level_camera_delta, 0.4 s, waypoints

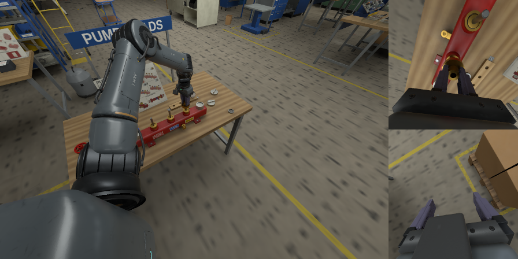R 239 745 -238, 46 88 13, 26 0 -96, 94. L -56 593 695, 0 100 0, -75 0 66, 25. Base. Head 75 52. Camera 1593, 0 78 62, 100 0 0

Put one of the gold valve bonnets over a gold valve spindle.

R500500500 L501540499500500500488 B500500500 E500500
